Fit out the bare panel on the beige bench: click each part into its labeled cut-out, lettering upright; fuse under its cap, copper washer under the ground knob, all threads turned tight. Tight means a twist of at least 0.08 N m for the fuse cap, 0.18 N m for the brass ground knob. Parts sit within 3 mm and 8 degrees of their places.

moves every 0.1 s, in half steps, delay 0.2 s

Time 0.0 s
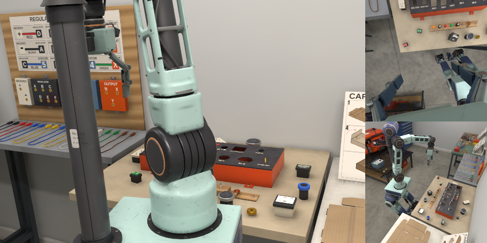C517 R443558510499600500597501474138e490478437

hold
R512504508
R530508521
R553516537
R577522552
R597528558
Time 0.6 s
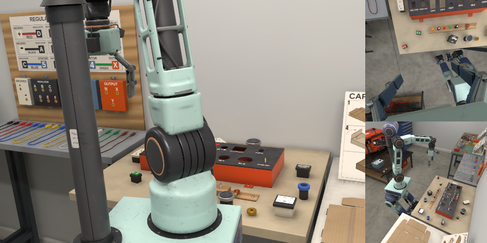C517 R447559513499600500597501474138e490478437

R611530556
R615530548
R619532543500500498500
R621532533
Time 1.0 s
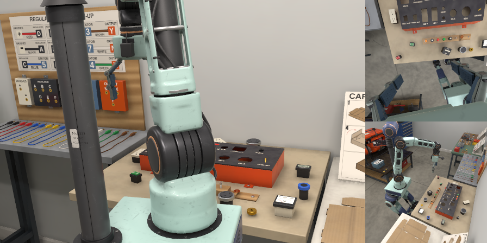C517 R469565524499600500597501474138e492479441

R623532527
R626530517
R626530509
R620530501
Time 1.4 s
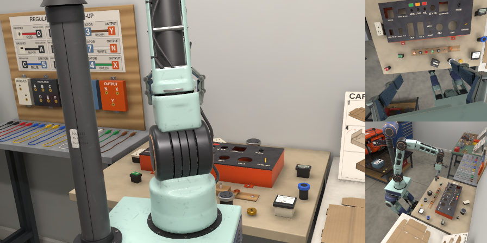C517 R496572531499600499597501474138e495480447

R614528494
R590522492
R562514493
R536508495
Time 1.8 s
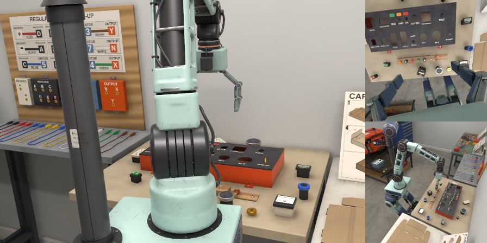C517 R521578531499600500597501474138e499481451

hold
hold
R498498500500500498500
hold
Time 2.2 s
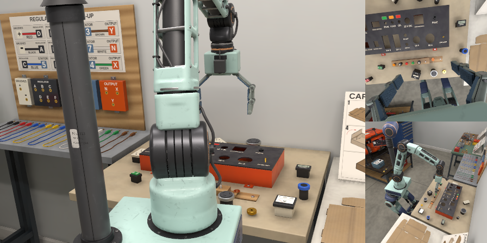C517 R527580530499600500597501474138e501481452

R500500500
B500502499
B500506497
B500512494
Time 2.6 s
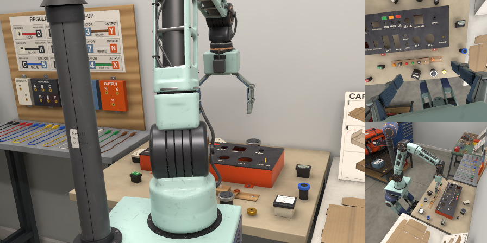C517 R527580530500600500597500474138e501481452

B501517491
B501523488
B501527486
B501531484
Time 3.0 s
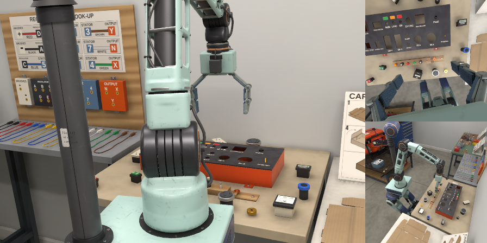C517 R524580531500600500596500472138e497481453

B501533483
B501535482
B502536481
B502535482
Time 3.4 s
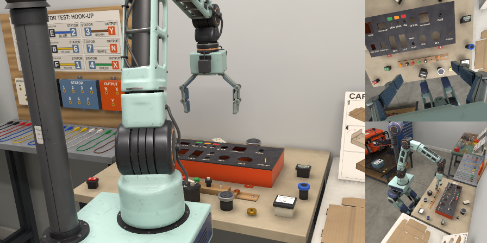C517 R517580533500600500594500467138e487481457

B501534483
B501531484
B501528485
B501524487
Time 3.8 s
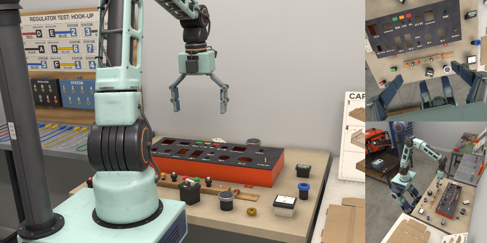C517 R509580537500600500593500462138e474481462

B501519490
B500514493
B500508496
hold
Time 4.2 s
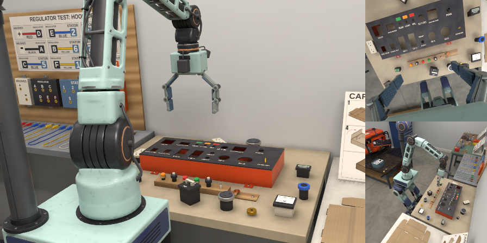C517 R503580539500600500591500459138e466481466

hold
hold
hold
hold
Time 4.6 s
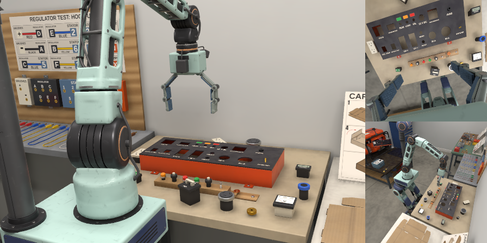C517 R503580540500600500591500458138e464481467

R500502500
Re500492504
Re502482508
Re502476510
Re502472512
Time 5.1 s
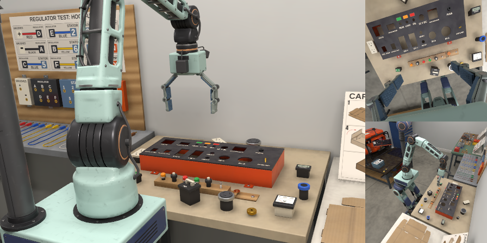C517 R503580540500600500591500458138e464481467

Re504468514
Re504466514
Re504468516
Re504472514
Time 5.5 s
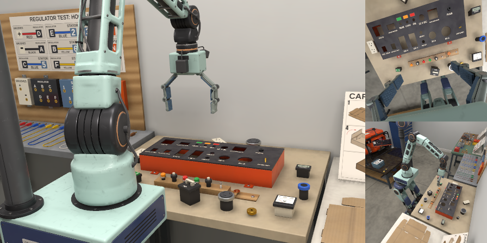C517 R503580540500600500591500458138e465474470

R500500500e504474512
Re502480510
Re500486508
hold
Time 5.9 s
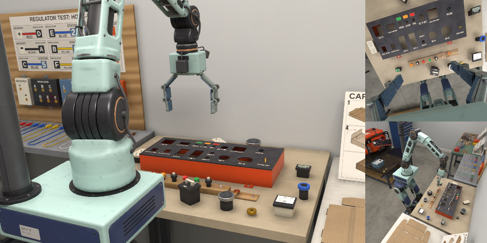C517 R503580540500600500591500458138e466468473

hold
R500498500
hold
hold
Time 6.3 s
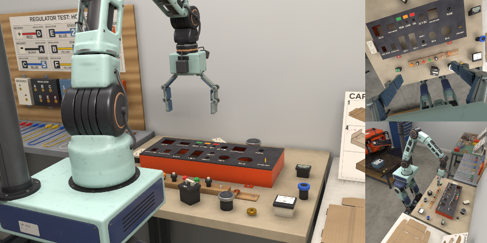C517 R503580540500600500591500458138e466466474

R510516482500500500460
R521534460500500500460
R535552439500502500460
R544566423500502500460
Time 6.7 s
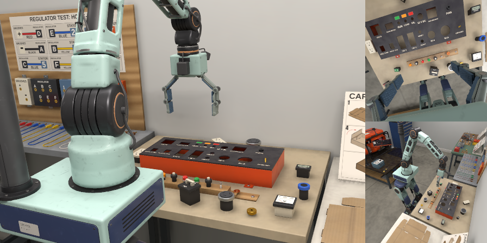C517 R504582537500600500591500458135e466466474

R548574413500502500460
R550576411500504500460
R550576413500504500473
R548576415
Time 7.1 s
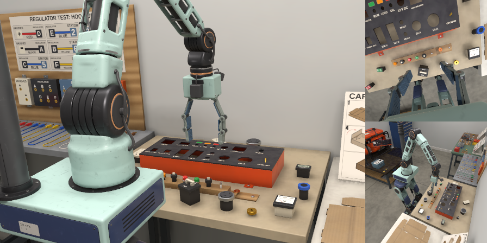C517 R513597520500600500590500457083e470467473

R540572425500502498500
R531564439
R519548464
R510534484
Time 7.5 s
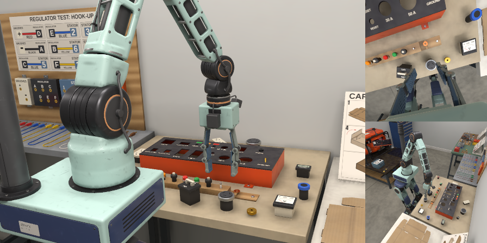C517 R523613503500600500589500455063e481470476

R502520496500500500500
R500512498
hold
hold
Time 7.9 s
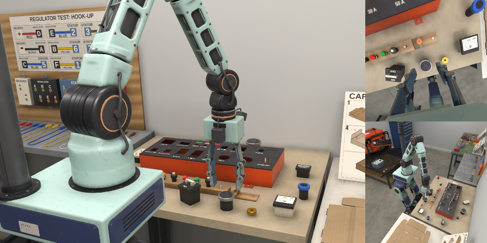C517 R525620499500600500589500455063e487473478

hold
R498516502
R498532502
R498534502
R500524500
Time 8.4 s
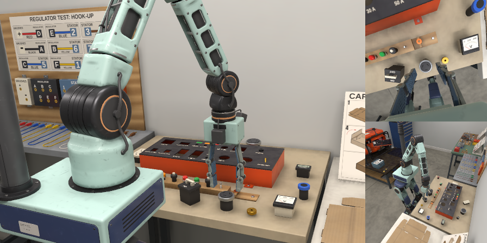C517 R525621499500600500589500455063e488474479

R498514500
R500510500500500500471
hold
hold
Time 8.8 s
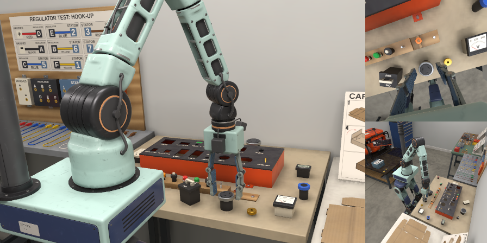C517 R524627499500600500589500455063e492478482

hold
hold
hold
hold
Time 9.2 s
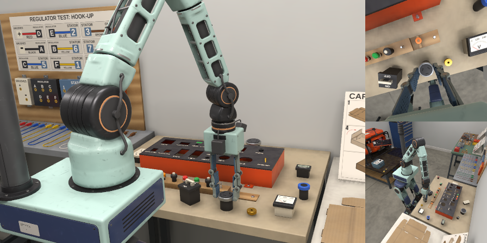C517 R524628499500600500589500455046e493478482

hold
R500496502
R500476504500502500500
R500454512500504500500
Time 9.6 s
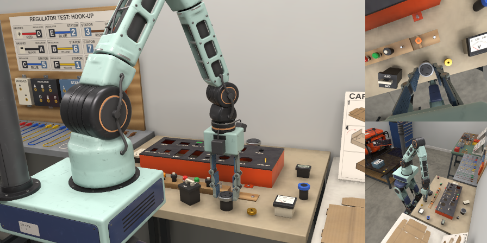C517 R524628499500600500589500455045e493478482

R501436538500510500500
R505432566500516500500
R506444592500520500500
R508464608500524500500
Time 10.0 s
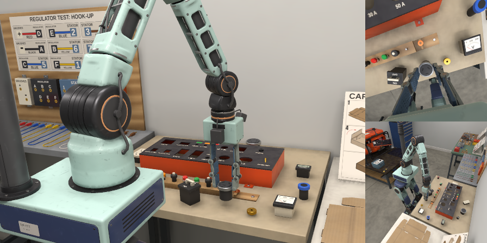C517 R525619503500600501587500451045e486474480

R507478616500528500500
R505488618500528500500
R505490618502528498500
R506490614502528498500
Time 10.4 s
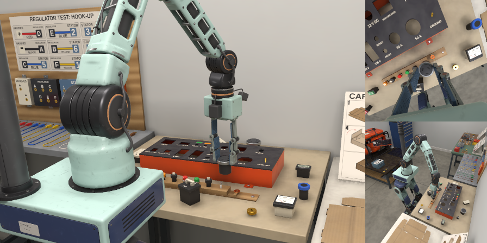C517 R526610525500600500577500437045e480476487

R506490600502524500500e489542552
R504494578502518500500e493536542
R503502550502512498500
R503508526502506498500
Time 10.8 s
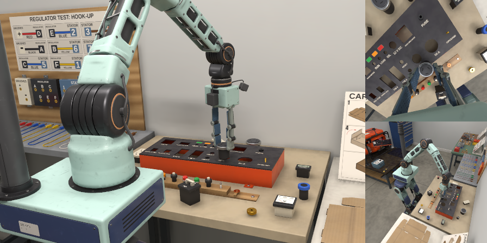C517 R528607549500600500563500422045e478486500

R502510512
R502508504
hold
R500500498
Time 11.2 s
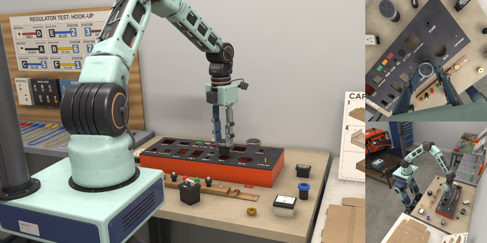C517 R528608557500600500558500419045e478490505

hold
hold
R500502500500502500500
R500506500
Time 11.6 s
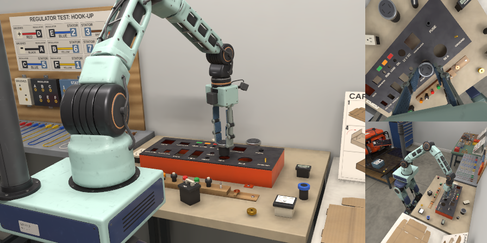C517 R529609557500600500558500419045e478490505

R498508498
R498510498
R498510500
R500512500
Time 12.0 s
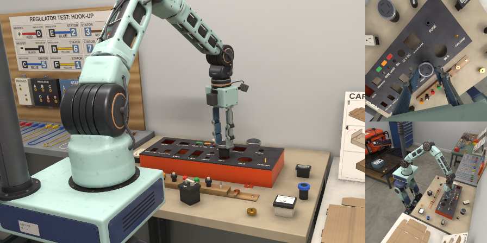C517 R528610557500600500558500418045e478491505

R500510500
R500510500
R500512498
R500512498
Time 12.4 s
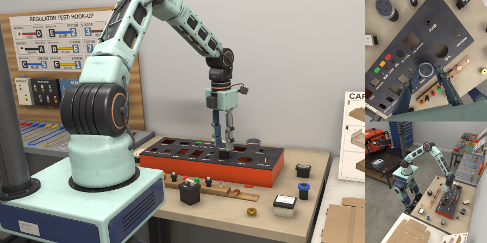C517 R528612557500600501558500418045e479491505

R498512498
R498512498
R498512498
R498512498
